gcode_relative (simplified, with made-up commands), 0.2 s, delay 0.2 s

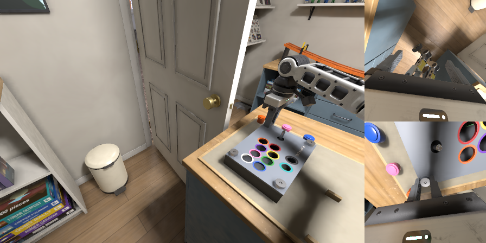R 451 -498 70, 0 0 -100, -28 96 0, 22. L 250 359 195, 0 0 -100, 71 -70 0, 110. Base. Camera 122 -29 417, 76 -27 -59, -34 -94 0

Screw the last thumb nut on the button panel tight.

T1 G91 G1 X0.0 Y0.0 Z0.0 A0.0 B0.0 C0.0 S37.4
